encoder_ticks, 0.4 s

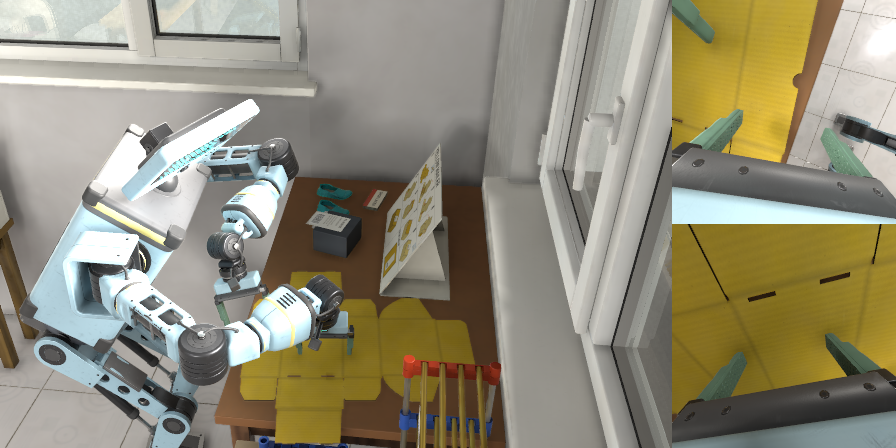R joints 121 46 -88 94 96 -81 -46, 560 -221 29, -2 20 -98, -100 -5 1, 110. L joints 137 -3 -104 116 73 -66 35, 358 -125 29, 26 -26 -93, -96 -3 -26, 109. Torso joints 297. Base. Camera 671 -1514 1253, -5 83 -55, 100 6 -1
3421,2570,1042,3115,3142,1121,1527,110,3604,2010,866,3364,2878,1293,2442,109,297,0,0,2048

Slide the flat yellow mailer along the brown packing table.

3470,2606,1034,3084,3166,1053,1475,110,3631,2087,896,3335,3003,1283,2306,110,297,0,0,2048
